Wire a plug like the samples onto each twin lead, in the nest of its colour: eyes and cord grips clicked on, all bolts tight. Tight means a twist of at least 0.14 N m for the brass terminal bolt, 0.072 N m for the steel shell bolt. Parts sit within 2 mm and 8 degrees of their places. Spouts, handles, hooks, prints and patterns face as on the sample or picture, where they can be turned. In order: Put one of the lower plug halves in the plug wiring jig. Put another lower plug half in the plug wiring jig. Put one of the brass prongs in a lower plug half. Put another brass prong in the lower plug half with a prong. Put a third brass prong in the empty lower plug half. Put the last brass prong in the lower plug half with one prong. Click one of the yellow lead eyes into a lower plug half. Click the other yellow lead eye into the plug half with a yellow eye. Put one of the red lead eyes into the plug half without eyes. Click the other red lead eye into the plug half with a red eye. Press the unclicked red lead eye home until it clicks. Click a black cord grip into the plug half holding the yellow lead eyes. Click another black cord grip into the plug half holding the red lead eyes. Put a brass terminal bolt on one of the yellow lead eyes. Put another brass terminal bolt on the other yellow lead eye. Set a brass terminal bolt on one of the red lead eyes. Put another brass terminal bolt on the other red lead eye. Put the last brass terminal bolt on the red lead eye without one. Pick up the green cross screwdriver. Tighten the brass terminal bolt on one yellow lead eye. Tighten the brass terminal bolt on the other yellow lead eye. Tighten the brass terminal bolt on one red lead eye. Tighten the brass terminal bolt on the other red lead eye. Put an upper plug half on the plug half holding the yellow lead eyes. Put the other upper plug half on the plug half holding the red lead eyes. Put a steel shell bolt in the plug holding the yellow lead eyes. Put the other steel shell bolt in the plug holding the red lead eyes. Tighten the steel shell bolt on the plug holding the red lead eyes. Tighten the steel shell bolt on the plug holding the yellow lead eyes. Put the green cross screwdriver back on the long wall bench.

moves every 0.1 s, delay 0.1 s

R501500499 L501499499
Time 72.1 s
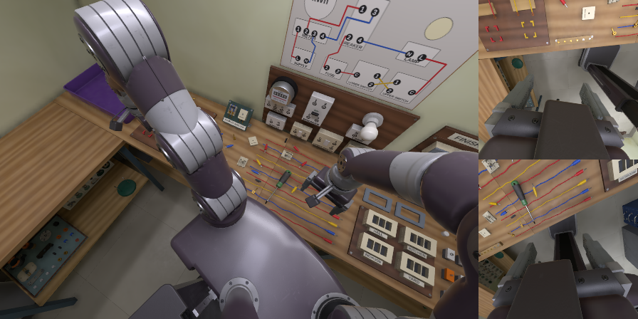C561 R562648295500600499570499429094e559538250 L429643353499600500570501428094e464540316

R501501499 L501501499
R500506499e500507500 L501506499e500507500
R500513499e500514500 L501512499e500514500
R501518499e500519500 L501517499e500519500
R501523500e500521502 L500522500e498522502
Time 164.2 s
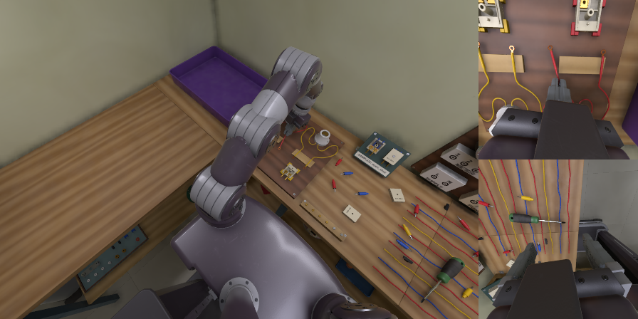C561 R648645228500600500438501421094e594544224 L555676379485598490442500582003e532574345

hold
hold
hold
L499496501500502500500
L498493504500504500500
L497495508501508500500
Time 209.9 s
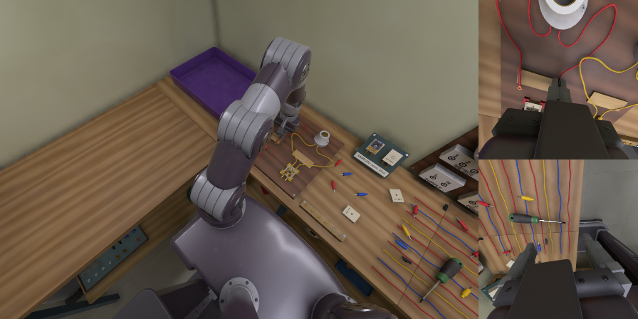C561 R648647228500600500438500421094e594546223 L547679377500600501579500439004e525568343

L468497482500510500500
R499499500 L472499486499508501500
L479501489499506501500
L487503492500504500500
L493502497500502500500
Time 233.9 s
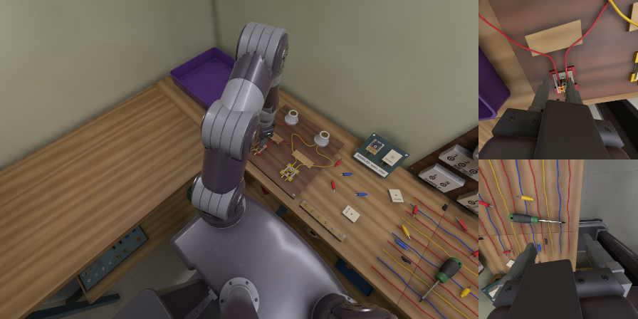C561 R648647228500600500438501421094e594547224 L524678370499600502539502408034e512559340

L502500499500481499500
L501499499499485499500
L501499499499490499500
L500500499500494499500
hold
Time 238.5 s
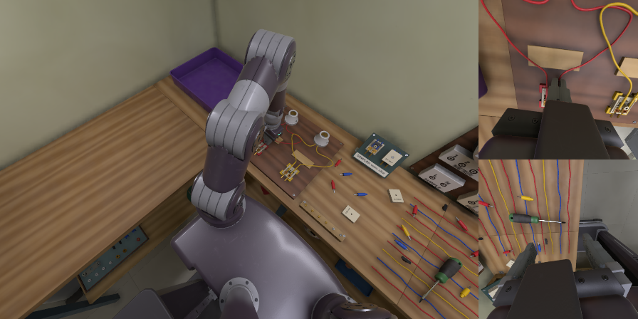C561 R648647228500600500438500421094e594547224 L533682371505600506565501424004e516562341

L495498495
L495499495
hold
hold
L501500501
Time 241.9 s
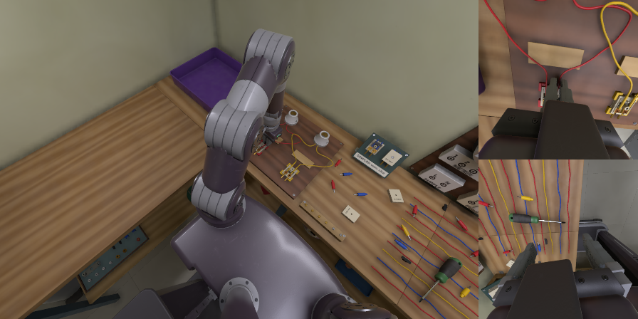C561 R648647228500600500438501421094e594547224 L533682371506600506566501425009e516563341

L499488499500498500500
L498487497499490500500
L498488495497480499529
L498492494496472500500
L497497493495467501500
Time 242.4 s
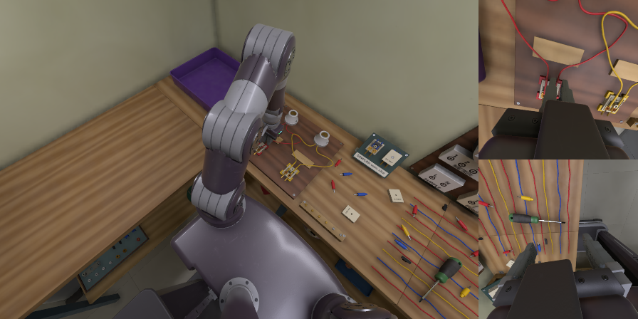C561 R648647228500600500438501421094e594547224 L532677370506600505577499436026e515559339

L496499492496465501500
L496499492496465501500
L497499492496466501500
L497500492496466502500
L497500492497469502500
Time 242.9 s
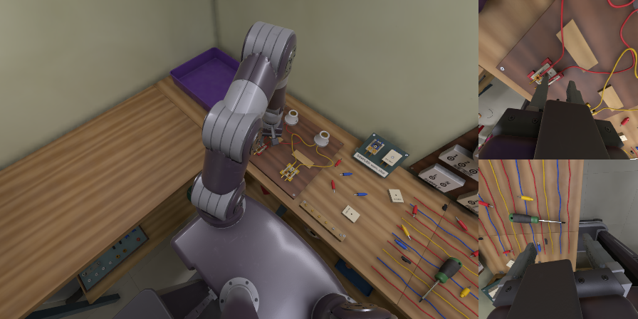C561 R648647228500600500438501421094e594547224 L531677366502600500600498496038e515558338

L497500493498474502500
L497501495498479502500
L498503496498484501500
L499504497499489501500
L499504498500494500500
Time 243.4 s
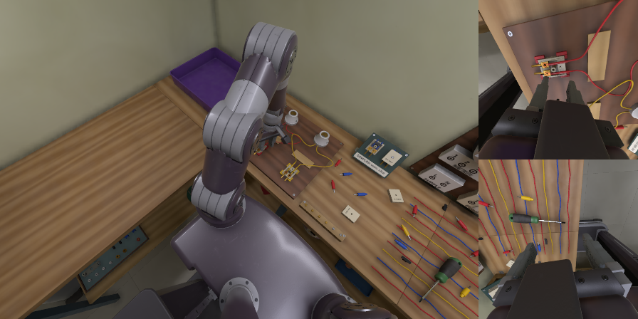C561 R648647228500600500438501421094e594547224 L530678363500600495591502541038e515558338

L499502499500498500500
hold
hold
L498503501
L497506501
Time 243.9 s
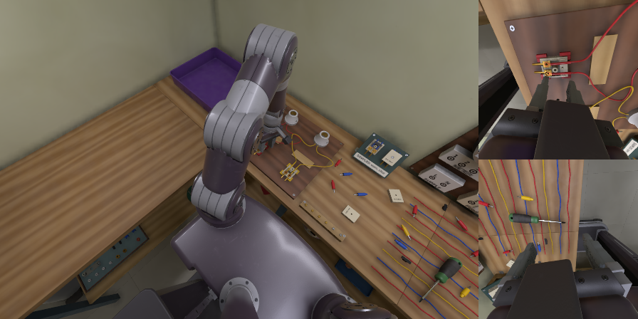C561 R648647228500600500438501421094e594547224 L530679362500600495589503546038e516559339

L497505501
L498503501
L499502500
L498501500
L498500501
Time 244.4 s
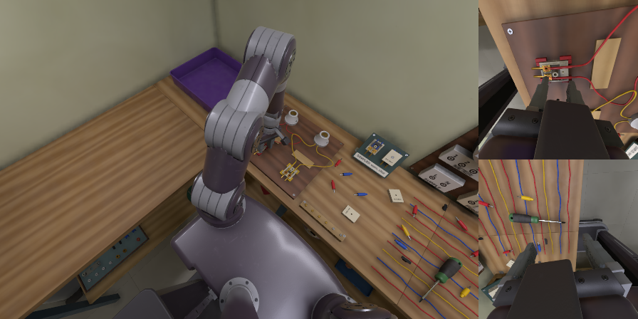C561 R648647228500600500438501421094e594547224 L529681363500600495589503546038e516561340

L498499502
L498499501
L498500500500500499500
L499501499501500498500
L499502499501499498500
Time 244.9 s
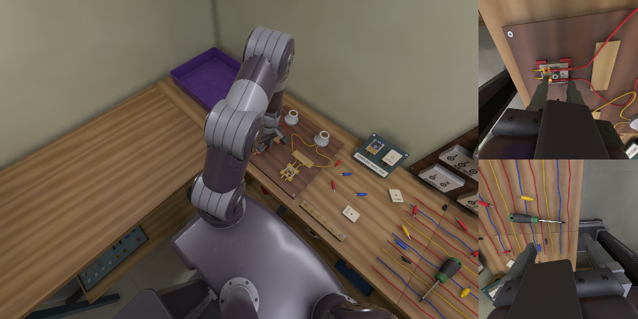C561 R648647228500600500438501421094e594547224 L528682364500600495589502546038e515562341

L499504499501499498500
L499506500501500498500
L499508499
L499510499500500499500
L499511499
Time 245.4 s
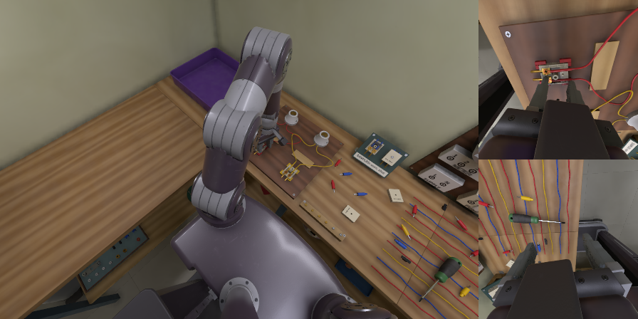C561 R649647229500600501438501421094e594547225 L529682365504600498588497547038e514562342

L499513499
L499513499498500500500
hold
L499514499
hold
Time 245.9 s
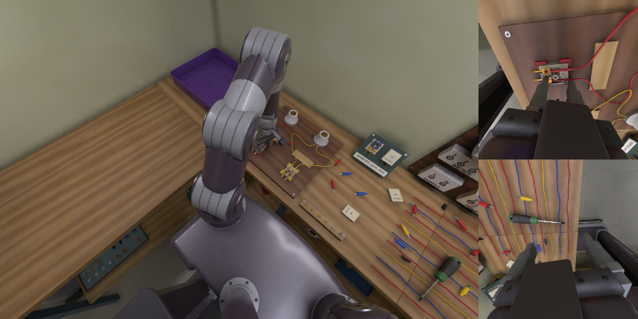C561 R648647229500600501438501421094e594547225 L529682365505600500588496547038e514562342

hold
hold
L500508499497500501500
L500502499496500502500
L500499499497501502500
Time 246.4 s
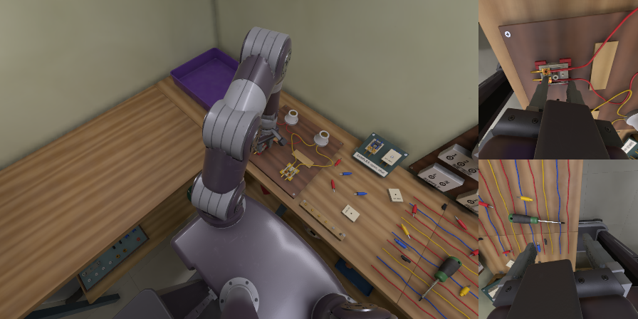C561 R648647229500600501438501421094e594547225 L529682365505600499588496547038e514562342

L500497498
L500492497
L501488497500502500496
L500491499500510500500
L499495502501519500500
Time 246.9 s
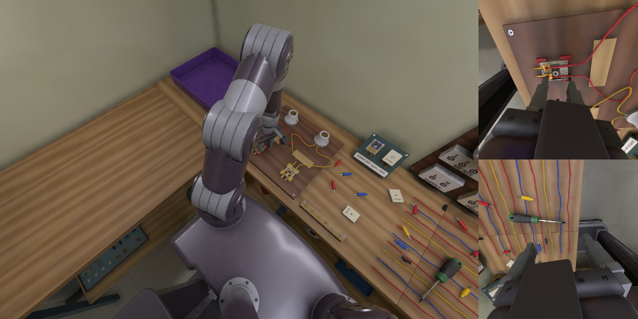C561 R648647228500600500438501421094e594547224 L529679363503600497589499545034e514559339

L499498504501527499500
L498500504501532499500
L497500503502534500500
L497499504502534500500
L498499504502533500500
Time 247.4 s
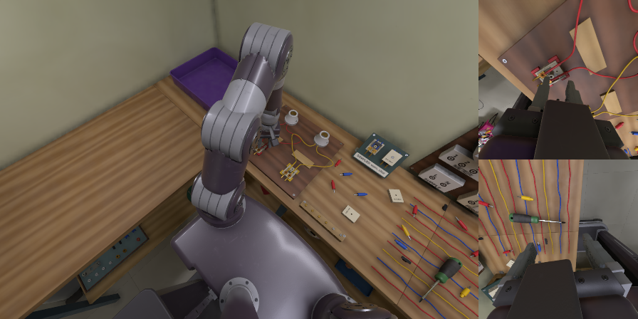C561 R648647228500600500438501421094e594547224 L528678365502600498600498495034e514559339

L498500504502532500500
L498500504501529500500
L498500503501525501500
L499499502501520501500
L499499501501515500500
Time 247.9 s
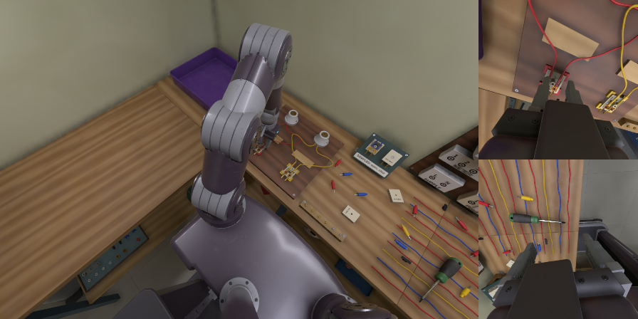C561 R648647228500600500438501421094e594547224 L528678367500600500581500441034e513559339

L499499501501510500500
L499500500500506500500
L499500500
hold
hold
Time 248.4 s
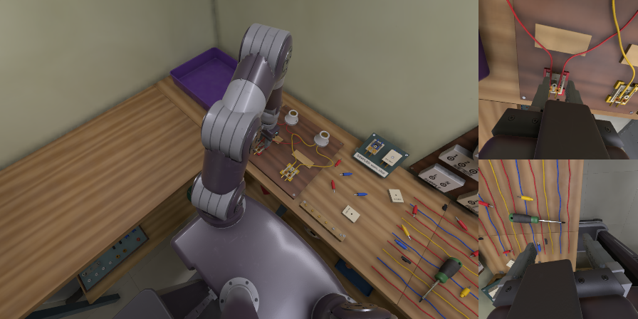C561 R648647228500600500438501421094e594547224 L527678368500600501569500428034e513559339

hold
L499493499
L499486499
L495477500500499500500
L488469501500496500500
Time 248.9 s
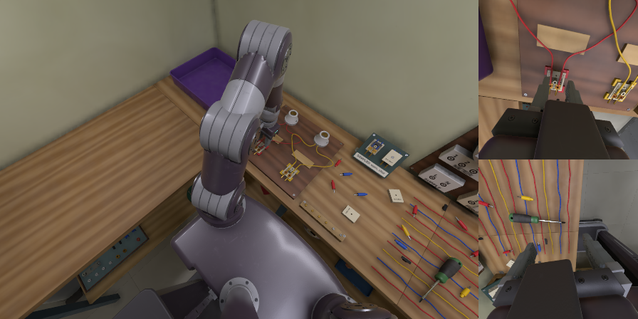C561 R648647228500600500438501421094e594547224 L527674368500600501570500428034e513557338

L474467501500491500500
R499498500 L459470501500487500500
R499493500 L449477501500484500500
R499490501500498500500 L444484502500482501500
R497499506500490500500 L443487502499481501500
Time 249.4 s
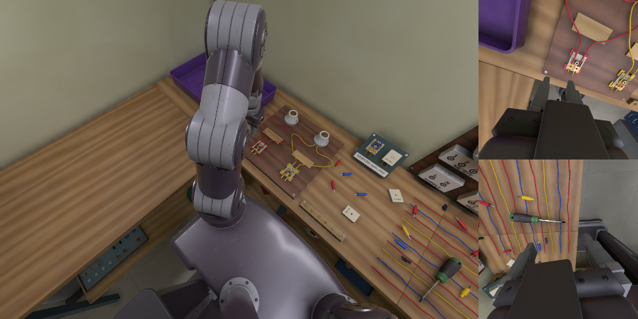C561 R648645229500600501439501421094e593546224 L508659369501600502584500445034e500546329

R495511513500480500460 L444488503500481501500
R494518519500472500460 L443488502500481501500
R494521522500467500460 L442488502500481501500
R493522523500465499486 L444488502500482501500
R493522523500465499500 L447489501499483501500
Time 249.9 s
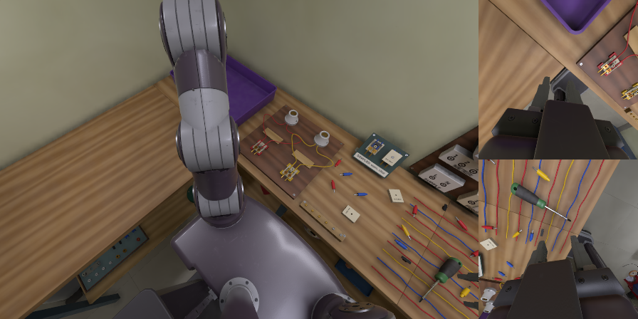C561 R646653238500600500482500402044e595548227 L477652370501600502597500478034e485542325

R493522523500466500500 L453491501499485502500
R493522523500466500500 L459492501500487502500
R493522522500466500500 L468493501500490501500
R494523521500467500500 L475495501500492501500
R495524520501471499500 L483497500500494501500
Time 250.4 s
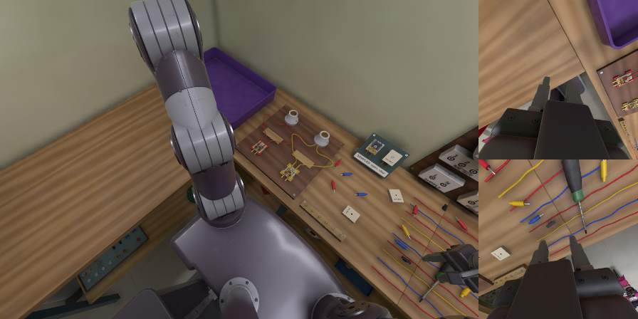C561 R642666251500600499546500411044e600554235 L456647371500600501600500502034e475543324

R495525516501476500500 L490498499
R496524510500484500500 L495498500500499500500
R499521505501491500500
R499514501501496500500 L500499499
R500508499
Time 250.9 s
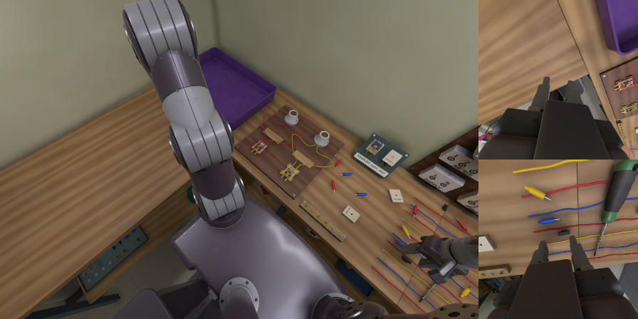C561 R640679257499600500573501432044e605563242 L452647371500600501600500506034e473543324

R500503499
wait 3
R500500499
R501500499
hold
hold
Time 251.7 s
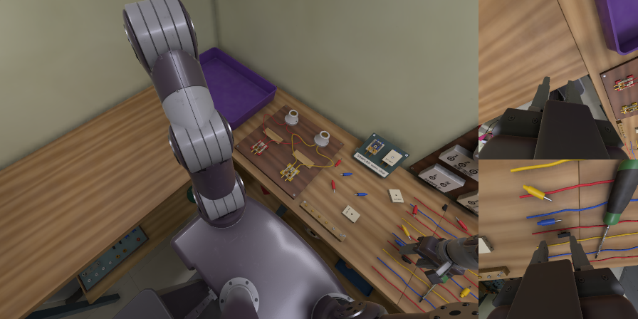C561 R641680257500600500573500432044e606564242 L452647371500600501600500506034e473543324

hold
R502505496500499500500
R504512494
R505515494500498500500
R505515494
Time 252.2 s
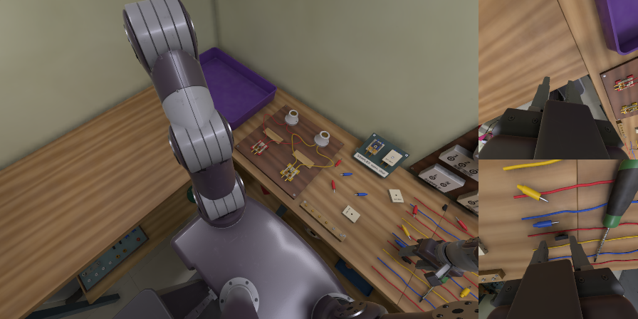C561 R642684256500600500574500433044e608566242 L452647371500600501600500506034e473543324

R502513496500499499500
R500509498
hold
R500500499
R500499499500500500460
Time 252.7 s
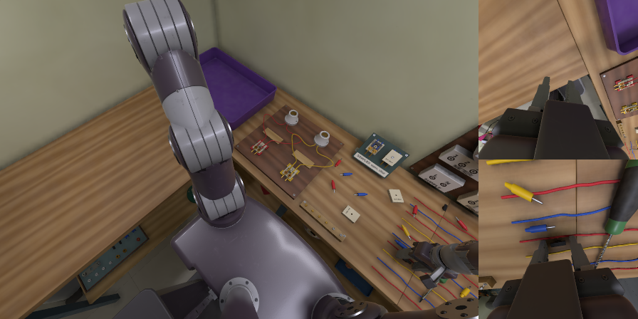C561 R643689255500600500575500434044e611571242 L452647371500600501600500506034e473543324

R500500499500500500460
R500500500500500500461
hold
hold
hold
R499493499
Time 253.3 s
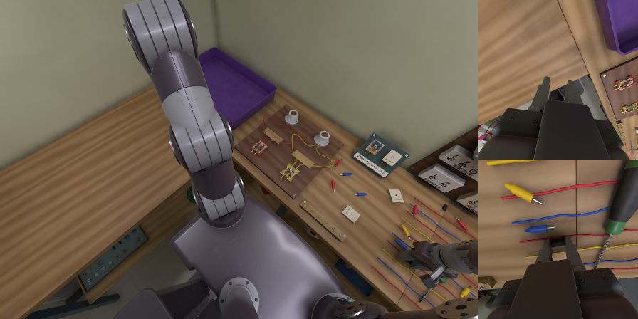C561 R643689255500600500575500434029e611571242 L452647371500600501600500506034e473543324

R498486500
R494477505
R487471511
R475475524
R463484535500501501500
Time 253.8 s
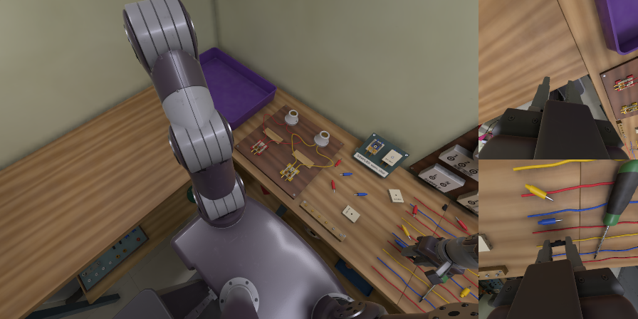C561 R639678259501600500575499434029e605564242 L452647371499600501600500506034e473543325

R458492540
R456497541501501501500
R456499541
R456500541501501501500
R457500541
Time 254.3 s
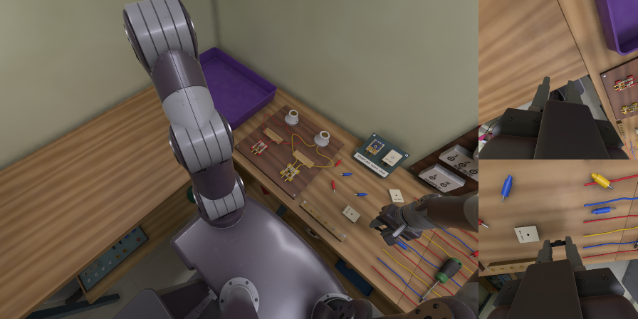C561 R616675281501600499574498432029e591558254 L452647371499600501600501506034e473543324

R456500542501501501500
R456500542
R456500541502501501500
R456499541502502501500
R456500540
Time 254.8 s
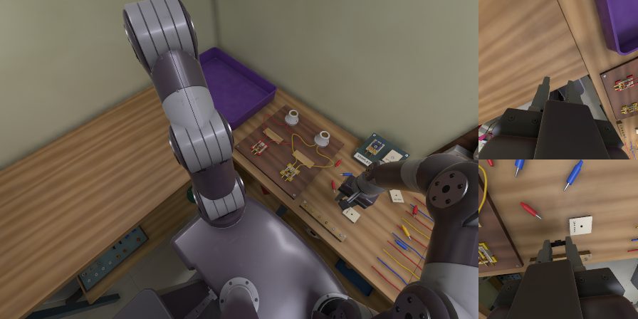C561 R593675303501600499572498431029e578560266 L452647371499600501600500506034e473543324

R456500541
R456499541501501501500
R457499541
R459500538501501501500
R463500534
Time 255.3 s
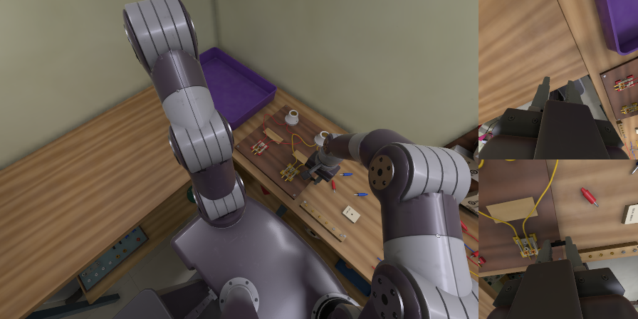C561 R569675326501600499571498429029e564566278 L452647371499600501600500506034e473543324

R469500529
R475502523
R482504517501501501500
R490505509
R497506502
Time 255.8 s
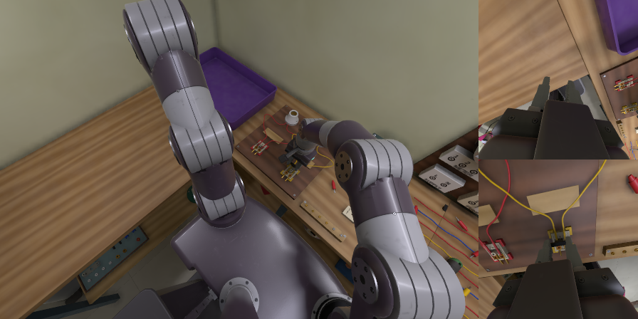C561 R555677339501600500570499428029e556574286 L452647371500600501600500506034e473543324

R500504499
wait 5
R500499499
hold
hold
R503503495500499500500
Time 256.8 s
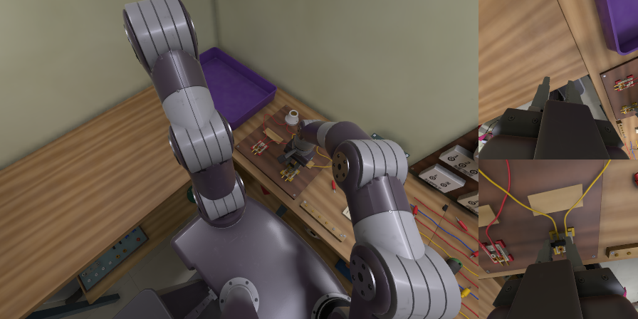C561 R555678339500600500570500428029e556575287 L452647371500600501600500506034e473543324

R506506492500498499500
R505506494
R502504497
R501503499
hold
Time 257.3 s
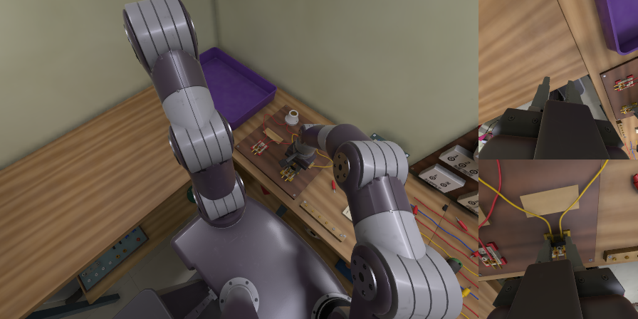C561 R557681337501600500571499430029e556576287 L452647371500600501600500506034e473543324

R500501499
R500501499
hold
R500500499
hold
hold
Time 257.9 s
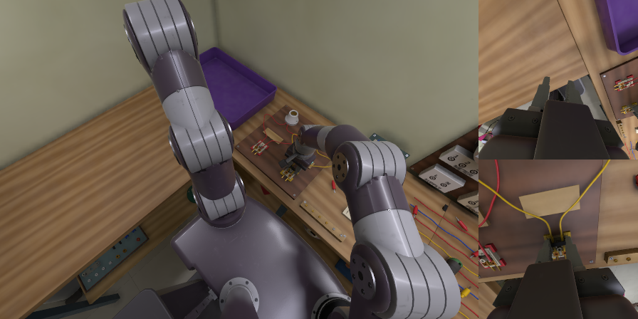C561 R557682337501600500571499430029e556577287 L452647371500600501600500506034e473543324

R500501499
R500503499
R500504499
R500506499
R500507499
R500509499
R500511499
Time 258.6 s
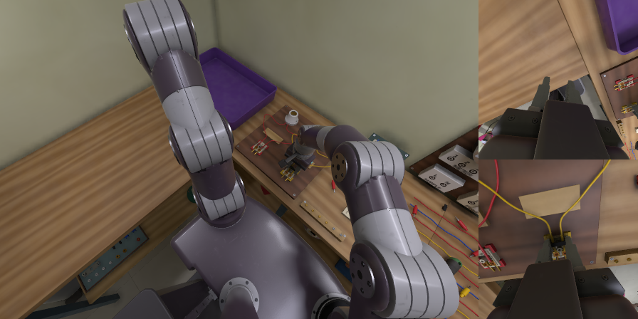C561 R557683338501600500571499430029e556577288 L452647371500600501600500506034e473543325

R500512498
hold
R500512498499500501500
hold
hold
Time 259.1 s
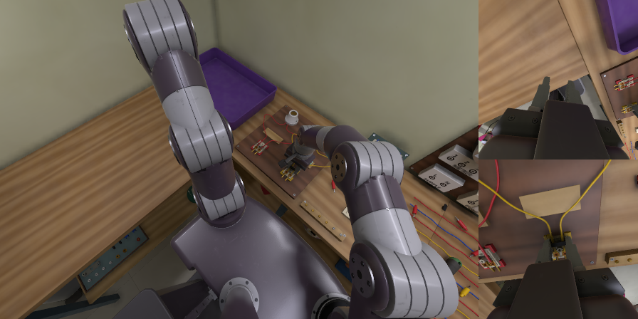C561 R557683338502600500571499430029e556578288 L452647371500600501600500506034e473543325

R501505498
R501501498499500501511
R501500498
R500500498500500500500
hold
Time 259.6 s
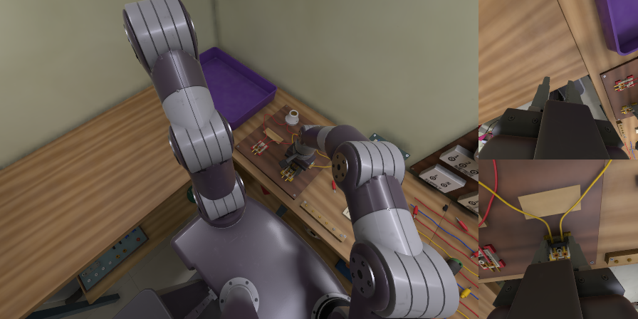C561 R557683337501600499571499430040e556577287 L452647371500600501600500506034e473543324

hold
hold
hold
hold
R501493499
R503486498
